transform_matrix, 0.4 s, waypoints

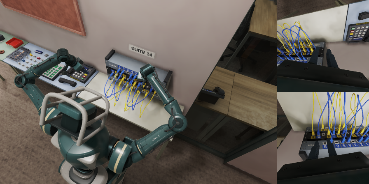R 495 -139 1128, 35 8 -93, -22 97 0, 26. L 411 289 1109, 39 -18 -90, 40 92 -1, 26. Base. Camera -128 -345 1929, 54 23 -81, 44 -90 4
right matrix: -0.908 -0.224 0.354 0.495 -0.208 0.975 0.081 -0.139 -0.363 0.000 -0.932 1.128; gripper: 0.026
left matrix: -0.828 0.398 0.395 0.411 0.356 0.917 -0.178 0.289 -0.433 -0.007 -0.901 1.109; gripper: 0.026
base: 0.000 0.000 0.000

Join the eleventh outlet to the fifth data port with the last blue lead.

right matrix: -0.845 -0.362 0.394 0.446 -0.328 0.932 0.152 -0.228 -0.422 -0.001 -0.906 1.117
left matrix: -0.828 0.398 0.395 0.411 0.356 0.918 -0.177 0.288 -0.433 -0.006 -0.901 1.109
